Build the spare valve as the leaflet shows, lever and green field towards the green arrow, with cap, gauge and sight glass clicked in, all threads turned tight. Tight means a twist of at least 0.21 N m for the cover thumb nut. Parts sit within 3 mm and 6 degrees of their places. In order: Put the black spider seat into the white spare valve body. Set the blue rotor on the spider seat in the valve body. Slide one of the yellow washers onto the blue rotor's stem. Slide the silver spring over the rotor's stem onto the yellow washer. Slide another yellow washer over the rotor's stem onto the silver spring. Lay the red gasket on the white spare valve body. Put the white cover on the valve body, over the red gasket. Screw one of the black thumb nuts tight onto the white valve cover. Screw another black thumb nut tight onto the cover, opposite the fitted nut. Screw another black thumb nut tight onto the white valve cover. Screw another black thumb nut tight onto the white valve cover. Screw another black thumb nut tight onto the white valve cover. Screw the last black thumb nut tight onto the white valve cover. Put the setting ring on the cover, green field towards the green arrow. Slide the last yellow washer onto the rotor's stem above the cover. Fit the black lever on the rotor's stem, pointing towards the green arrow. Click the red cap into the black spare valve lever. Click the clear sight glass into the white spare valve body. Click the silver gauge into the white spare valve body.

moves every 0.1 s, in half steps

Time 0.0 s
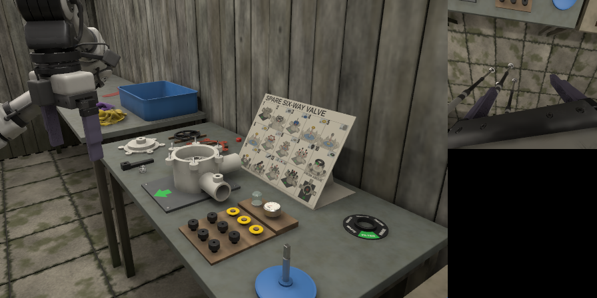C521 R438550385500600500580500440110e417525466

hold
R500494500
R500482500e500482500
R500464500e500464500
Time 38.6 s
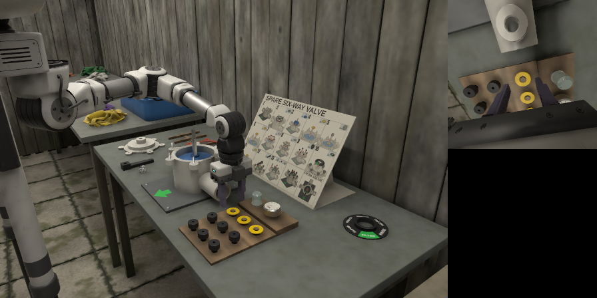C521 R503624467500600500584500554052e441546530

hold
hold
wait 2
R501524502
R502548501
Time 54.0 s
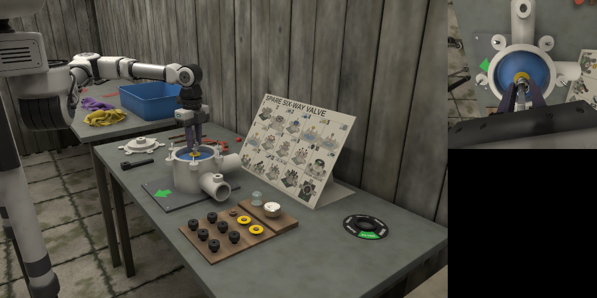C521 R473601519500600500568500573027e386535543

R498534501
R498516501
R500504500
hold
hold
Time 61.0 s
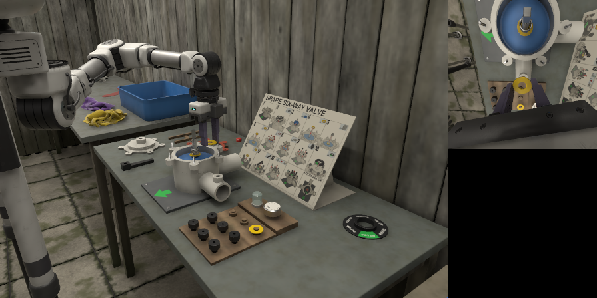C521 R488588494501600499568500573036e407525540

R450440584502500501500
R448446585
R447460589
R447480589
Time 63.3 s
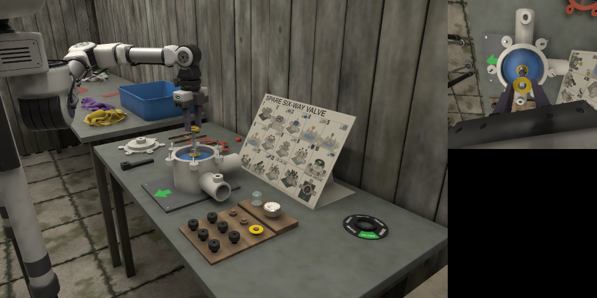C521 R473585518500600500563500578036e386527542

R500532500500462500500
R501544502500462500500
R501556502500462500500
R500560500500462500500e502528506
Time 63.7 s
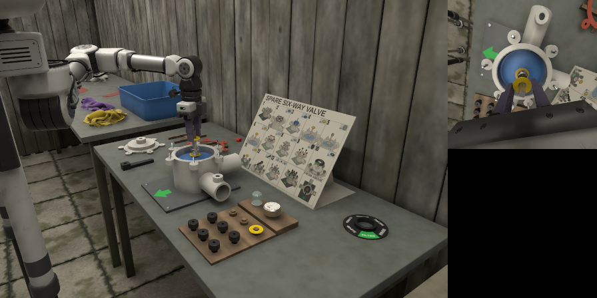C521 R473594519500600500539500592036e386529542

R500550500500476500500
R499534498
R500516500
hold
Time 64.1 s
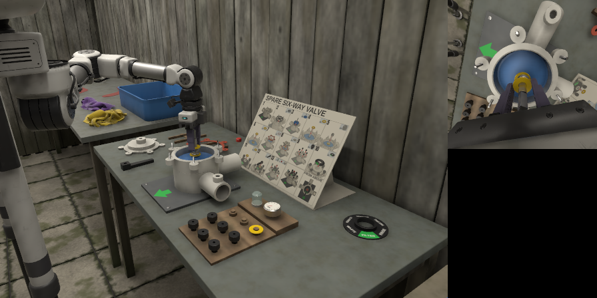C521 R473601519500600500533500594036e387533543

hold
hold
R500500500500500500510
hold
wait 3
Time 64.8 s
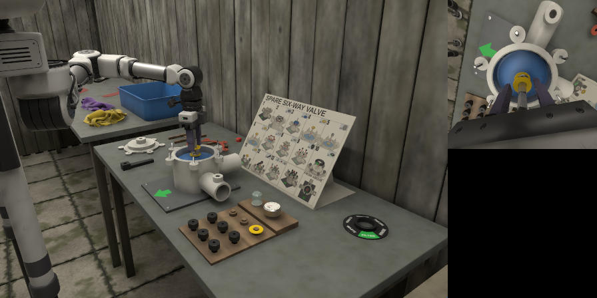C521 R473601519500600500533500594046e387533543

hold
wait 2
R500468500
R500438500
R498420501
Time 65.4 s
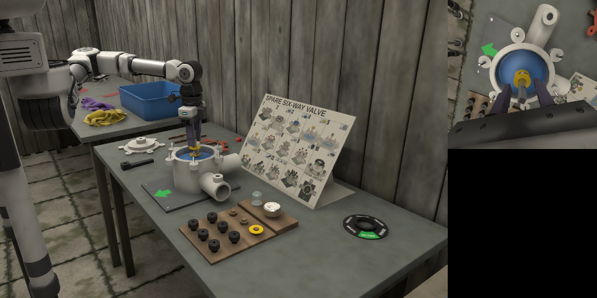C521 R473595519500600500533500594046e386530542

R498424499
R501424502
R503428511500496500484
R508444539500486500500
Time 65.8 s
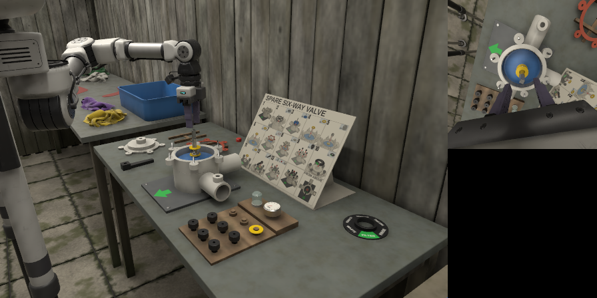C521 R473579519500600500532500595046e385522540

R513470569500474500500
R519506590500466500500
R522536600500462500500
R522558600500462500500
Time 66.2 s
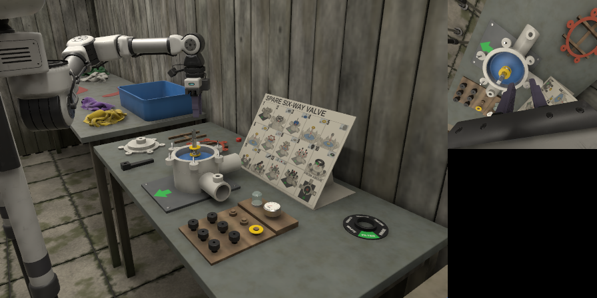C521 R477578536500600499511501599030e387523540

R519568597502464499500
R518574593502466499500
R519574592502466499500
R519576592502466499500
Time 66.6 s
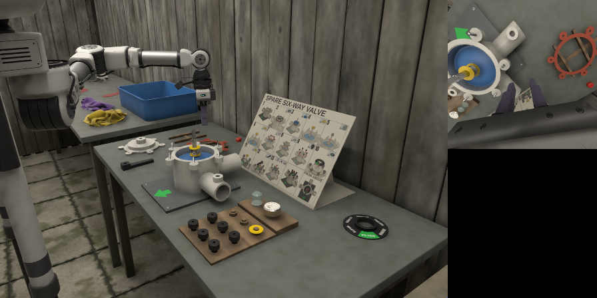C521 R480591553500600499489500599030e391530542

R519578592502466499500
R517578591502466499500
R519578590502468499500
R519578590502468499500
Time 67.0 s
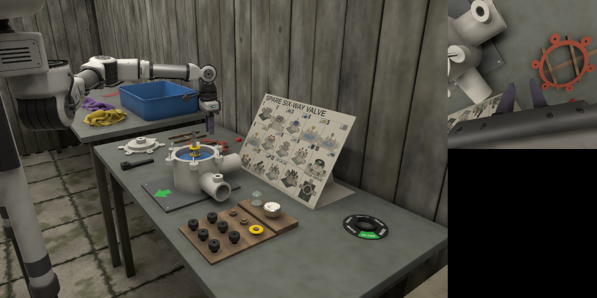C521 R484608574500600500463500593030e400539543

R518580588502468499500
R516580573502472499500
R512576553502480499500
R506548527
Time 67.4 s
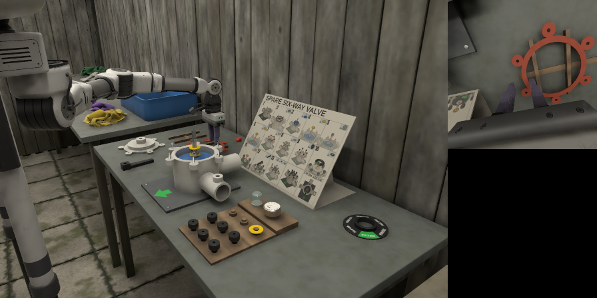C521 R487623589500600500446500584030e411549542

R503520510
hold
hold
hold
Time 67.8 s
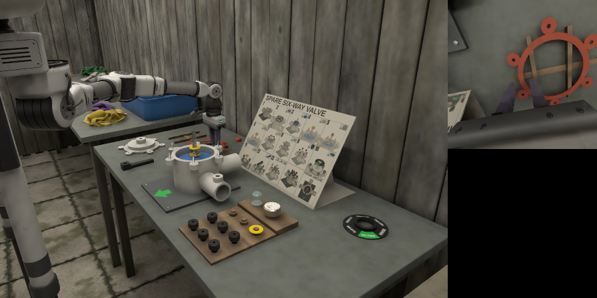C521 R487626590500600501445499584030e412551542

hold
hold
R499526498
R501548496498500499500
R501548496
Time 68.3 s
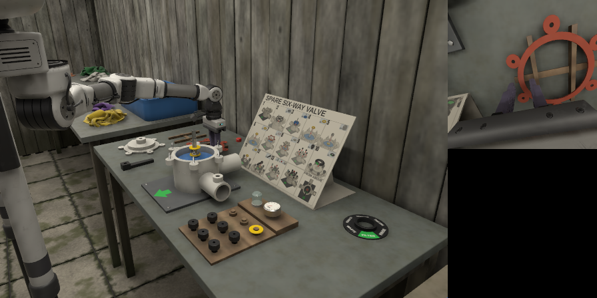C521 R487631589500600500445500584030e413554541

R501524498
hold
hold
hold
R500500500500500500470
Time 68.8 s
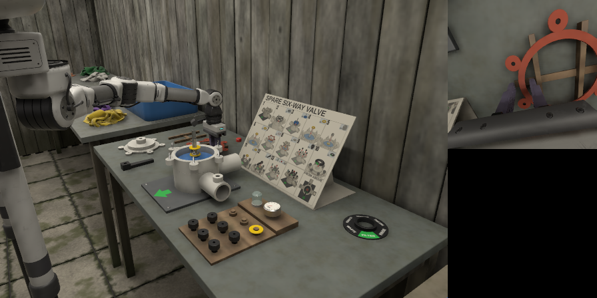C521 R487634589500600500445501584030e413555541

hold
hold
hold
hold
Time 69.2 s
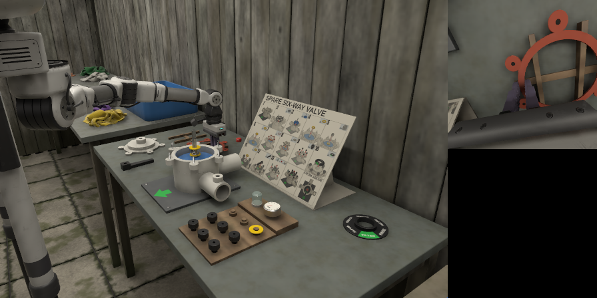C521 R487634589500600500445501584012e413555541

hold
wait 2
R500470500
R499442498
R499420490
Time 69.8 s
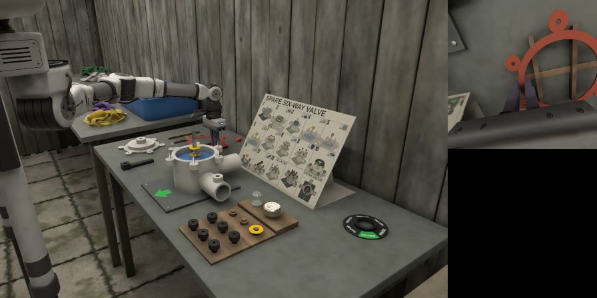C521 R487628589501600500445501584012e412552542

R499420475
R497416457
R498414438
R496412426
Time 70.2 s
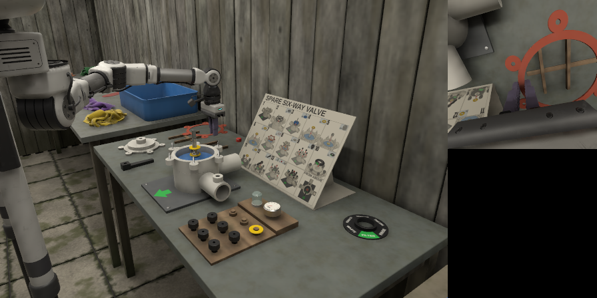C521 R487609579501600500445500584012e405542543

R495414422
R495416422e468454497
R496416424e474458495
R497418421
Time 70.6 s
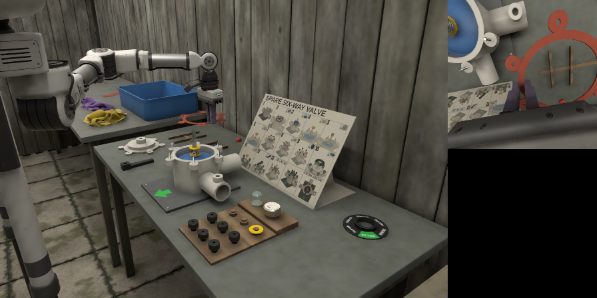C521 R486592563501600500445500584012e398532543

R498420417501500502500
R496428411
R497434407
R496440403
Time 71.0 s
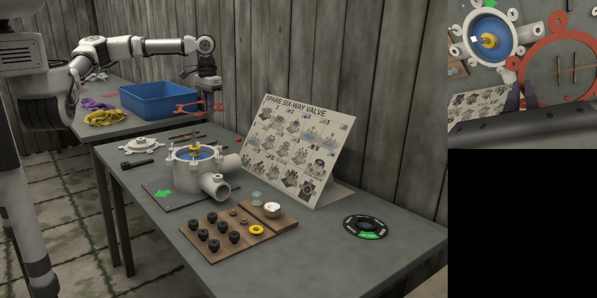C521 R485577545500600501445500584012e395522541

R495446401
R496460395
R496476390
R497490386
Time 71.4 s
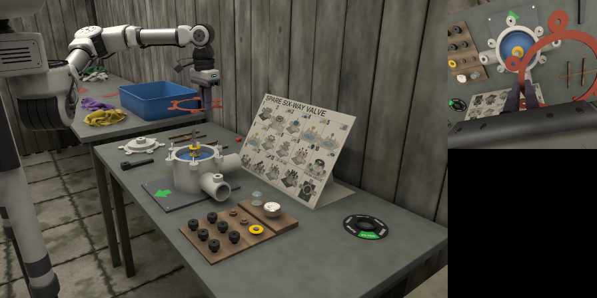C521 R484570524500600501445500583012e395515538

R496500389e524514503
R495516399e530528508
R496536418e530528508
R497554449
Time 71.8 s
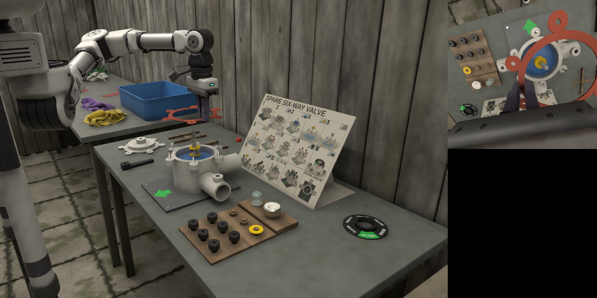C521 R483574505500600501445500584012e399518539

R499566477
R501572496
R501574502
R501574502
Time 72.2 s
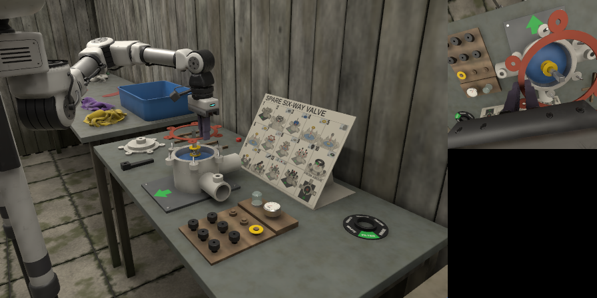C521 R483587503500600500445500584012e401524541

R500568500
R500548500
R500524500
R500508500
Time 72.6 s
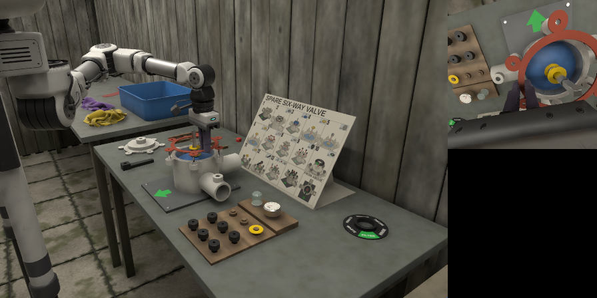C521 R483598503500600500445500584012e402528542

hold
hold
R501500502501500502500
hold
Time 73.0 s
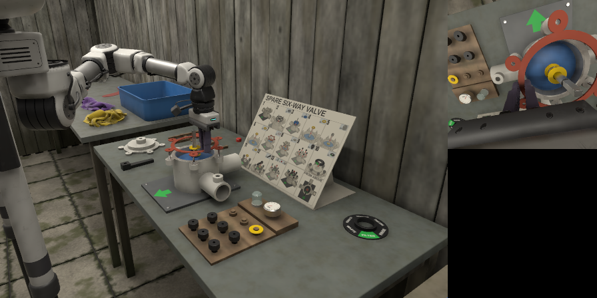C521 R483598503500600500445500584012e402528542

hold
hold
R498498501500498500500
R498500501
R498506501
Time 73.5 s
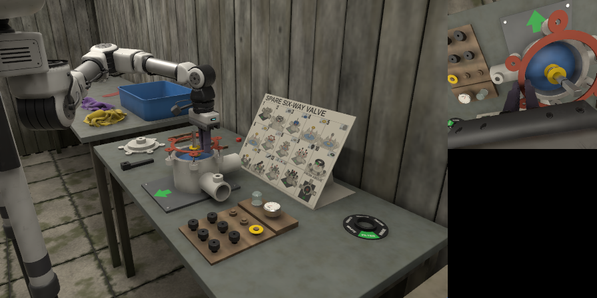C521 R483598503500600500444500583012e402528542

R498514501
R500520500
R500524500
R500524500
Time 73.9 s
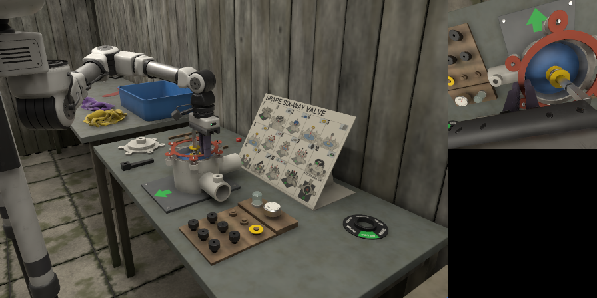C521 R483602503500600500444500583012e403530542

R500520500499500498500
R500512500
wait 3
R500500500500500500512
hold
hold
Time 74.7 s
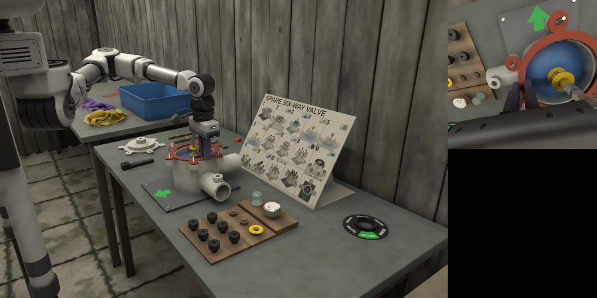C521 R483605503500600500444500583012e403532542

hold
hold
hold
hold
hold
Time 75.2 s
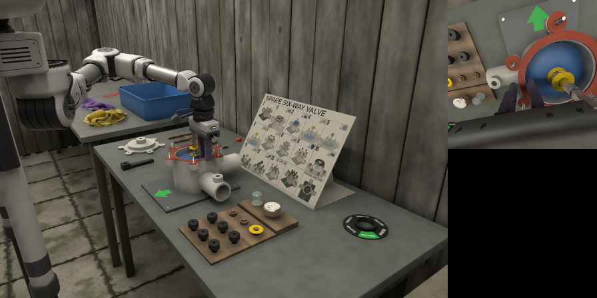C521 R483605503500600500444500583024e403532542

R500470500
R500440500
R500424500
R500426500500500500538
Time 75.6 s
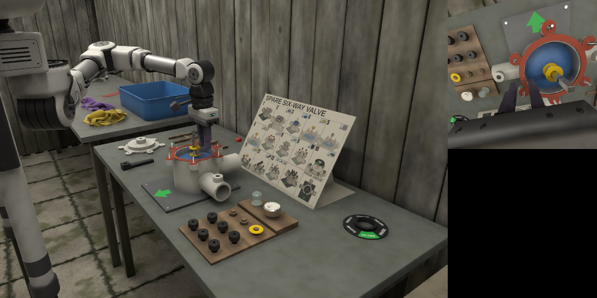C521 R483593503501600500444500583024e401527541

R495428506
R489430514
R472432538501504502500
R456436561501506502500e435490499
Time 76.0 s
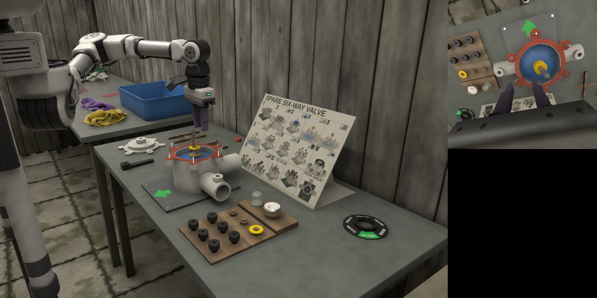C521 R479579509500600500446500584044e397520540

R444442577500508500500e420496497
R439450583500508500500e419500495
R438460585500508500500
R439472587500506500500
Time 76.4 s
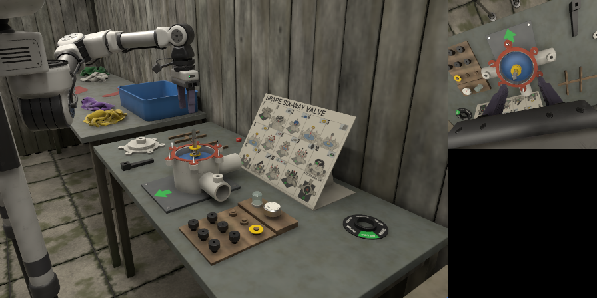C521 R467569526501600500450500587062e380520539

R437496588501508502500
R437520590501508502500
R437536588501508502500
R437542588500506500500
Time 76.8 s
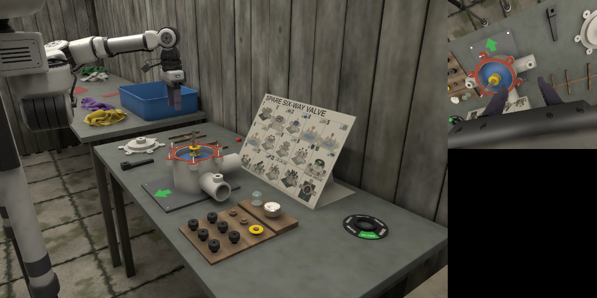C521 R456572541500600500455500589062e366525537

R438542585500508500500
R439542587500508500500
R439540587502508499500
R437540588502508499500
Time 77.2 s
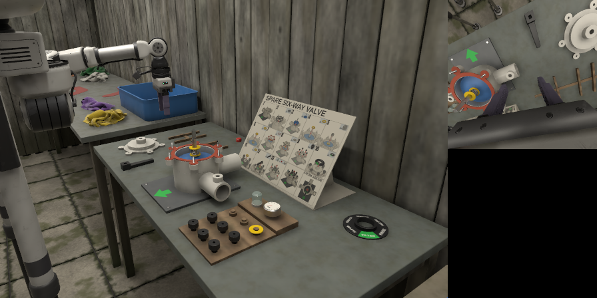C521 R441582561500600500460500592062e356532535

R438540585500508500500
R438540585501506502500
R439540587502506501500
R439540587502508499500
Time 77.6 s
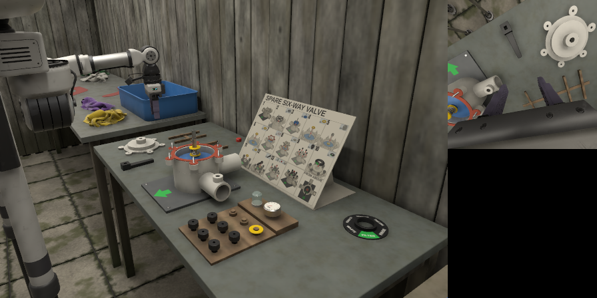C521 R429590579500600500465500594062e351537533

R437540588500508500500
R436540586500508500500
R438540585502508499500
R438542585502508499500
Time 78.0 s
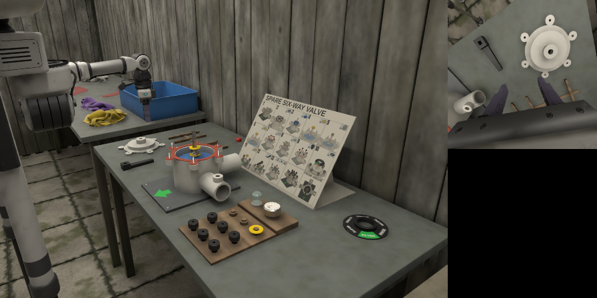C521 R415598597500600500471500596062e351542534

R439540587502508501500
R440542585502506501500
R451550573502506499500
R463562557500506500500
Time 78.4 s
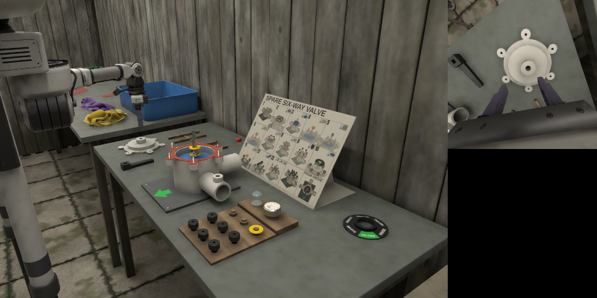C521 R404608613500600500475500597062e355546536

R481570533
R492568515
R499544502
hold
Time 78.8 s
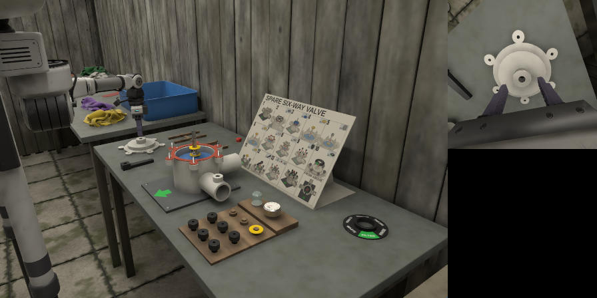C521 R402619616500600499477500597062e359552537

hold
hold
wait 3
R500516500
R500534500
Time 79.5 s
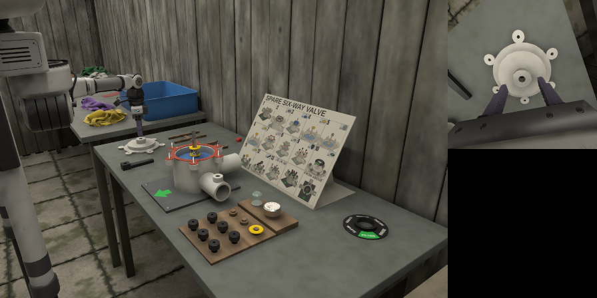C521 R402619616500600500476500597062e358553537

R500546500
R498542501502500499500
R498530499
R499518498
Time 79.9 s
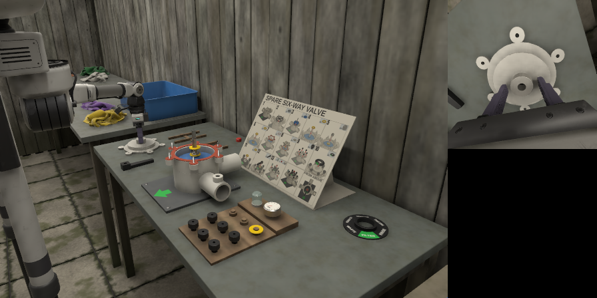C521 R402627616500600501476500597062e359557537

R500508500
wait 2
R500498500500500500468
hold
R500500500
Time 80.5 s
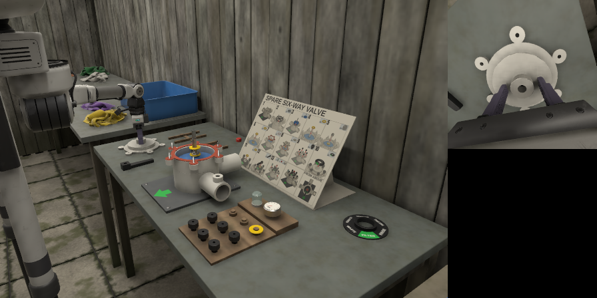C521 R402629615500600501476499597062e359557537

hold
hold
hold
hold
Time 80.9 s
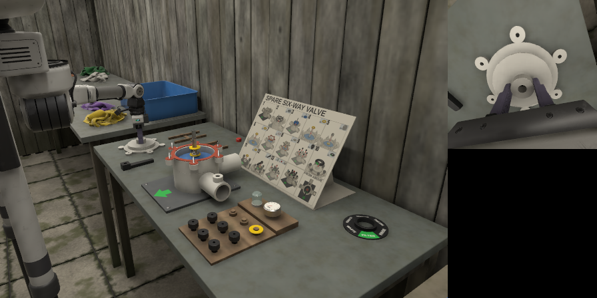C521 R402629615500600501476499597043e359557537

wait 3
R504470493
R513442479500502500500e482478497
R527424456500508500500
R542430433500514500500
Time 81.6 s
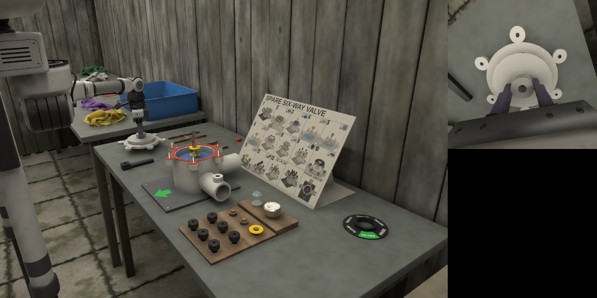C521 R404620611500600501478499598043e355554536

R549436420500516500500
R553440413498518501500
R553442413498518501500
R553442413498518501500
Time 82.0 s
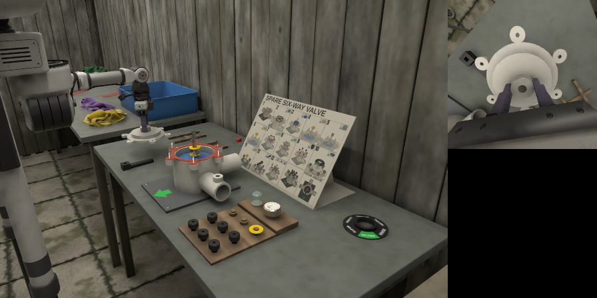C521 R415608595500600501490499600043e349547533

R553442413498516501500
R553442413498516501500
R555440412499516498500
R555442412499518498500e507478502
